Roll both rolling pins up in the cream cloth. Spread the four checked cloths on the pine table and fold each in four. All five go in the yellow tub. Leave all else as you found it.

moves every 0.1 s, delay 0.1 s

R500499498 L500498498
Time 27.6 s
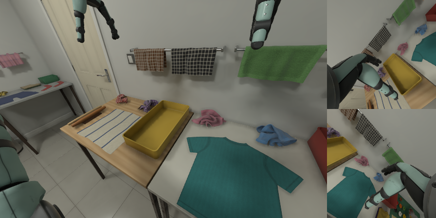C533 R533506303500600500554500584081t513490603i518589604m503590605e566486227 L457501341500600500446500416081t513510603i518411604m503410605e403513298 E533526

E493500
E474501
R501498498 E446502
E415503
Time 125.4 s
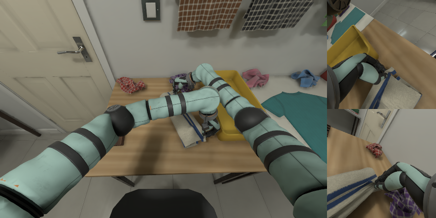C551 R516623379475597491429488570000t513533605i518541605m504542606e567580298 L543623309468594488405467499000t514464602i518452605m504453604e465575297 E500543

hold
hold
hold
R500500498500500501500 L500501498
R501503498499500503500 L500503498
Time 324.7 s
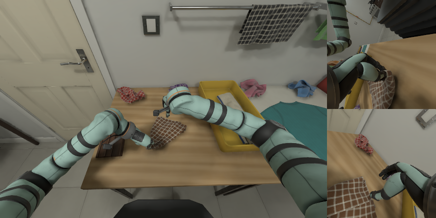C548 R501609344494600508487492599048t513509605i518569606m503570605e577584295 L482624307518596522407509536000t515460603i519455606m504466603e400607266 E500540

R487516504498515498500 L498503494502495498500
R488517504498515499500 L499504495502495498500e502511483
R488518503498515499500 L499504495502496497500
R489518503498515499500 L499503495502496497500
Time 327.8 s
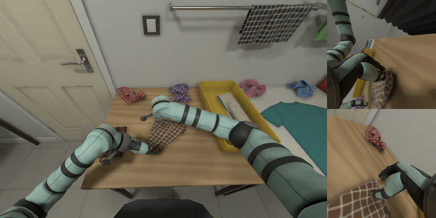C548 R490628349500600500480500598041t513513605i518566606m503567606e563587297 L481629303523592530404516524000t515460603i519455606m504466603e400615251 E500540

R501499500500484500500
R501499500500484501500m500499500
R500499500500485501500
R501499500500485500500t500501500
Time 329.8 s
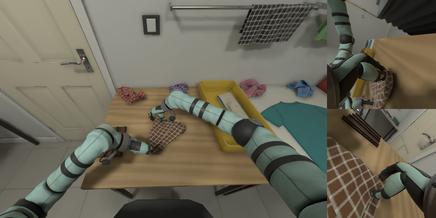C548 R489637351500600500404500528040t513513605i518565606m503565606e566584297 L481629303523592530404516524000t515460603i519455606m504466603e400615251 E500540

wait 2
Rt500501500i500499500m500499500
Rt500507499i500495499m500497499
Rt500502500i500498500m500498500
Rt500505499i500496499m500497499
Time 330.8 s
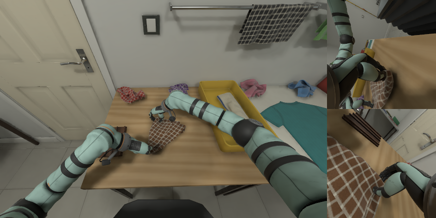C548 R490637351500600500404500528025t513521604i518558605m503560605e566585297 L481629303523592530404516524000t515460603i519455606m504466603e400615251 E500540

Rt502519494i500487496m500492498
Rt501515495
Rt501512496i499491498m500494499
Rt500506499i499495500
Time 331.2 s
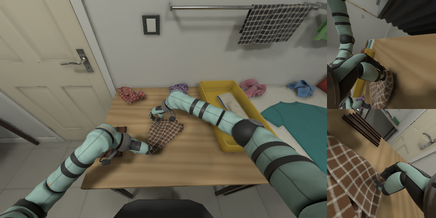C548 R490637351500600500404500528002t514536599i518548602m503553603e566585297 L481629303523592530404516524000t515460603i519455606m504466603e400615251 E500540

Rt501511496i499491497m500495499
Ri500490497m500495499
Rt502514494i500488495m500494499
Rt501512495i500488496
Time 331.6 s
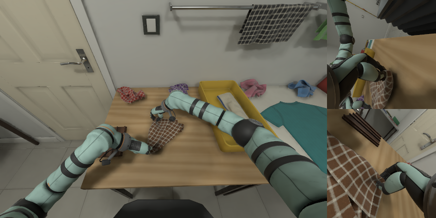C548 R490637351500600500404500528000t514537600i517548604m503548602e566585297 L481629303523592530404516524000t515460603i519455606m504466603e400615251 E500540

Rt502519490i499484493m501494498
Ri499483493
Rt503521488i499481491m500493497
Rt503522488m500493497
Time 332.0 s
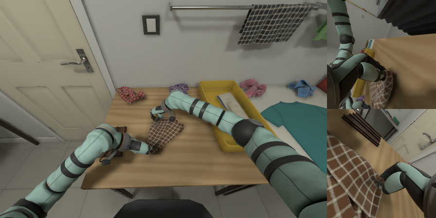C548 R490637351500600500404500528000t513537601i516548604m504547603e566585297 L481629303523592530404516524000t515460603i519455606m504466603e400615251 E500540

Rt503522488i500480491
Rt503522488m501494498
Rm501493497
Rt503522487i499479489
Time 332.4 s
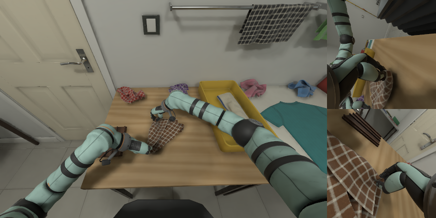C548 R490637351500600500404500528000t513539601i517548605m504545603e566585297 L481629303523592530404516524000t515460603i519455606m504466603e400615251 E500540

Rt504523487i499478489m500492497
R500497499
R500496499
R501495499
R501494499t503524486m501492496
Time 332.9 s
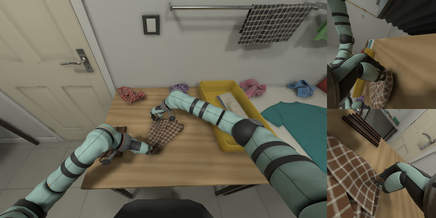C548 R489636351500600500404500528000t514539601i518548605m503544604e566584297 L481629303523592530404516524000t515460603i519455606m504466603e400615251 E500540

R500492499
R500491499
R501489499i498477489
R501486499
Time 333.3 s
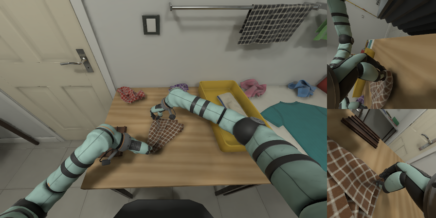C548 R489633351500600500404500528000t514539601i518548605m504545604e567583298 L481629303523592530404516524000t515460603i519455606m504466603e400615251 E500540

R500483499
R501481499m500491495
R501485498i498477488
R500492499
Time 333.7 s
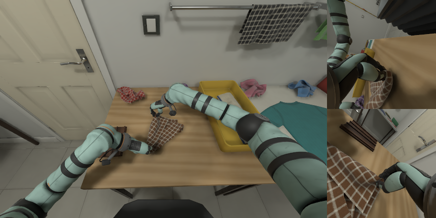C548 R490627351500600500404500528000t514538602i518548605m504544604e568580299 L481629303523592530404516524000t515460603i519455606m504466603e400615251 E500540

hold
hold
hold
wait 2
R503492500501501501500 L500492501497497500500
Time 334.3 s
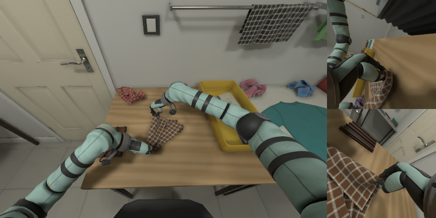C548 R489626351500600500404500528000t514538602i518548605m504544604e568579299 L481629303523592530404516524000t515460603i519455606m504466603e400615251 E500540

R505485502501503502500 L498485504495494501500
R508479505501506503500 L497479506493491501500
R510476506501507503500 L497475508491489500500
R511477507501508503500 L497475510491488500500e497487520
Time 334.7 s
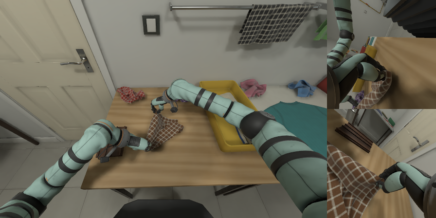C548 R491620352498600501406497533000t514538602i518548605m504544604e571577300 L480623305520595525402517514000t515460603i519455606m504466603e398612256 E500540

R512479507500508504500 L496476511491487500500e498487518
R513480508500509504500 L496477512492486499500e497487517
R515482508500510503500 L495479513492486499500e496487516
R516483509500510502500 L495480513492486499500e497488515
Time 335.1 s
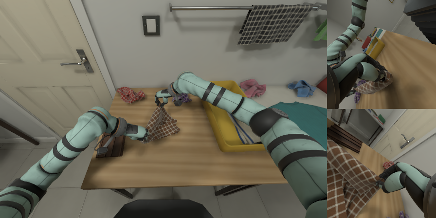C548 R496612356493600503411492545000t514538602i518548605m504544604e577574299 L478613310516597516402518492000t515460603i519455606m504466603e397606264 E500540

R517483509500510502500 L496480513493486498500
R517484509500511503500e512490499 L496480514494486497500
R517484509500511503500 L496480515494486497500
R517485508500511502500 L497481515494485498500
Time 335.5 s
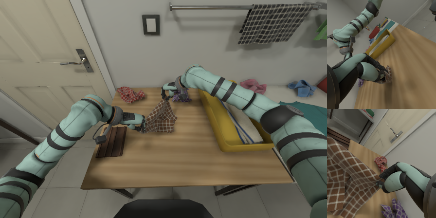C548 R503605360489599504420489559000t514538602i518548605m504544604e583569299 L476605316517598508407518469000t515460603i519455606m504466603e395600270 E500540

R516485508500511502500 L497481516495485498500
R516485508500511503500 L497480517496486498500
R515484508500511503500 L497479517497486498500
R514484507500512502500 L497478518497485497500
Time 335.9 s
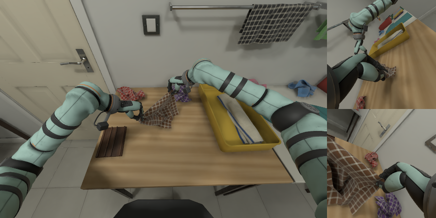C548 R510598364486599506432486572000t514538602i518548605m504544604e588566297 L475597324519598503416517448000t515460603i519455606m504466603e394594276 E500540

R513484506500512502500 L497478520497485497500e505488513
R513484506500511502500 L498478521498486497500e507489514
R513484506500511502500 L498478521499486497500e507488514
R513485506501512502500 L498478523499485496500
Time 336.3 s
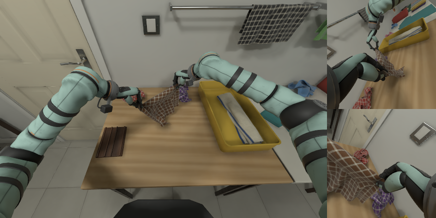C548 R516592368484598508446484583000t514538602i518548605m504544604e591562297 L474587333522597503431518430000t515460603i519455606m504466603e396588282 E500540

R512484506501512501500 L498477525499485495500
R512484505501512501500 L498477526499485496500
R511485504501513502500 L498477526500485496500
R511484505501513502500 L498477527501485495500
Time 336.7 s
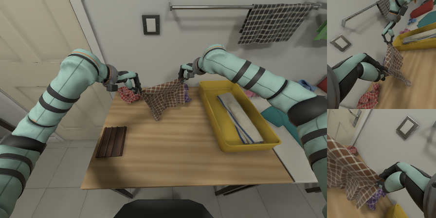C548 R522585371483598512463482591000t513539602i518548605m504544604e593558296 L473578345527596506450519416000t515460603i519455606m504467603e399581288 E500540

R511484505501513501500 L498477529501485495500
R511485504501513501500 L499477530501484495500e517489514
R510485504501512501500t504525486 L499477529501485495500e518489514
R508488503501510501500 L500481523501488496500
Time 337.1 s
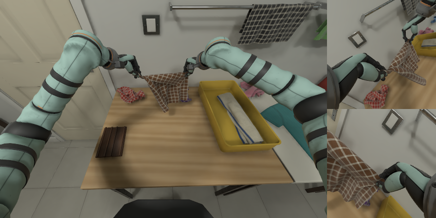C548 R527579374484597517482480596000t513539602i518548605m504544604e594555296 L472568358533594513473523407000t515460603i519455606m504467603e404575294 E500540

R505491501501507501500 L500487517501491497500
R502494500501504500500t504525485i498476488 L500492509501495499500
L500496501501498500500
R500498498
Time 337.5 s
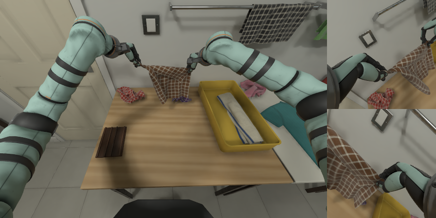C548 R529576375485597520493479598000t513539602i518548606m504544604e593553296 L472562367535592518487524404000t515460603i519455606m504467603e408571297 E500540

hold
hold
hold
R499499499 L499498499
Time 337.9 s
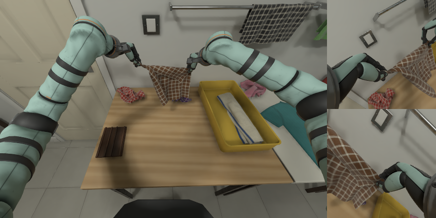C548 R529576375485597520493479598000t513539602i518548606m504544604e594553296 L472562367535592519487524404000t515460603i519455606m504467603e408571297 E500540

hold
hold
hold
hold
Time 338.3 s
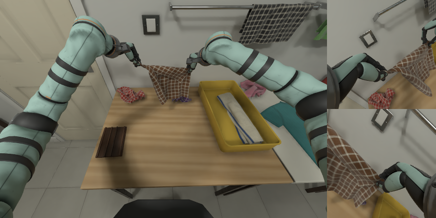C548 R529576375485597520493479598000t513539602i518548606m504544604e593553296 L472562367535592519487524404000t515460603i519455606m504467603e408571297 E500540

hold
hold
hold
hold
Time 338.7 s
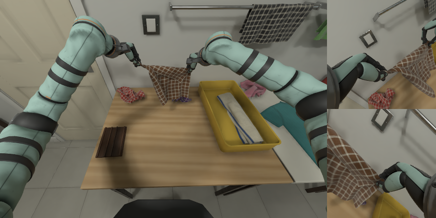C548 R529576375485597520493479598000t513539602i518548606m504544604e593553296 L472562367535592519487524404000t515460603i519455606m504467603e408571297 E500540

hold
hold
hold
hold
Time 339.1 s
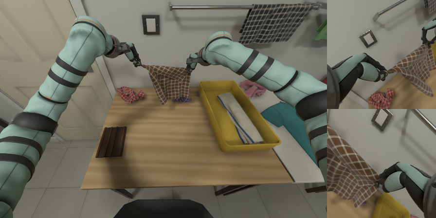C548 R529576375485597520493479598000t513539602i518548606m504544604e593553296 L472562367535592519487524404000t515460603i519455606m504467603e408571297 E500540

hold
hold
R500506497 L501507498
R500514496 L502516497
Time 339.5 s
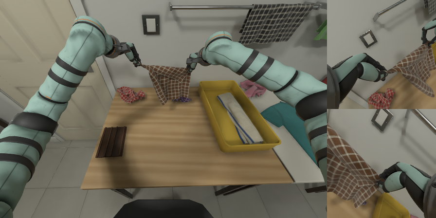C548 R529576375485597520493479598000t513539602i518548606m504544604e593553296 L472562367535592519487524404000t515460603i519455606m504467603e408571297 E500540

R500520494 L503522496
R500523491 L503526495
R500522488499500500500 L502526491
R501521485498500500500 L501524487
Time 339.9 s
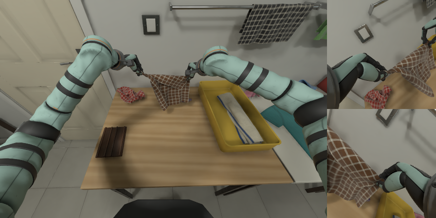C548 R529586372485597519493479598000t513539602i518548606m504544604e595558295 L474573365535592519487524404000t515460603i519455606m504467603e407578294 E500540

R500520480497499500500 L501522483500500501500
R500518477496499499500 L501521479499500502500
R500516474495500498500 L501520474499500502500
R501516472494500498500 L500519471499501503500
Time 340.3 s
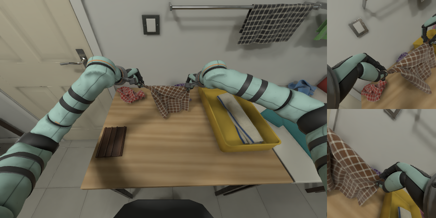C548 R529595364486598515493484598000t513539602i518548606m504544604e598562292 L474584357533593518487524404000t515460603i519455606m504467602e405586289 E500540

R501515471493499498500 L500518470498501503500
R500515470492499498500 L501518470498500502500e495515486
R500514470493499498500 L501517470499500502500e496515485
R500512471493499498500 L501516471498501503500
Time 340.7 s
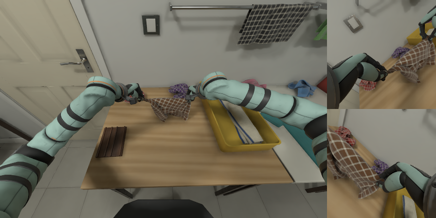C548 R529603351489599504491495599000t513539602i518548606m504544604e602563289 L474593344530594517485522404000t515460603i519455606m504467602e401592283 E500540

R500512471493499498500 L501516472498501503500
R500512471494499499500 L500516473498500502500
R501511471494499499500 L500515473498500502500
R501510471494498498500 L501514472498501503500
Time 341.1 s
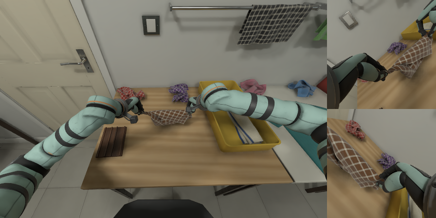C548 R529609338490599495490504599000t513539602i518548606m504544604e605564287 L474601332526595515484519403000t515460603i519455606m504467602e398597277 E500540

R500510470494498498500 L501514471498501503500
R500510470494498498500 L501514472498500502500
R500509470493498498500 L501513472498500502500
R500508470493499498500 L501512472498501503500
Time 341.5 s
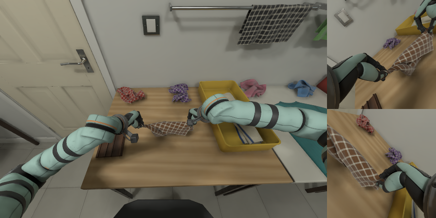C548 R529614324494599486487513598000t513539602i518548606m504544604e607565285 L474608320523597512483516403000t515460603i519455606m504467602e396601271 E500540

R500505475495499498500 L501509477
R500503482496499499500 L501506484499500501500
R500501490 L500502491499500501500
hold
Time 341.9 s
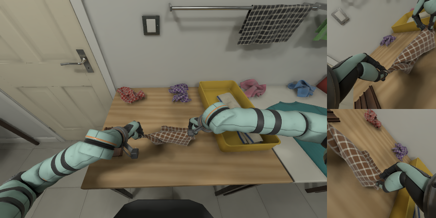C548 R529617315496598479486520597000t513539602i518548606m504544604e608565284 L474612311520597510481514403000t515460603i519455606m504467602e396605266 E500540

hold
hold
hold
hold
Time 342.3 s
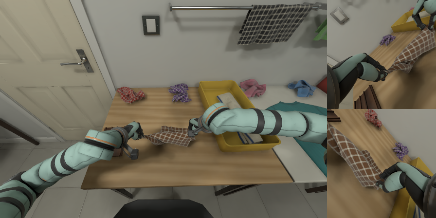C548 R529617315496598479486521597000t513539602i518548606m504544604e608565284 L474612311520597510481514403000t515460603i519455606m504467602e396605266 E500540

hold
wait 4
R500503499499499500500 L501501500
R500507500497499499500 L501503501
R500510501497500499500 L501505503
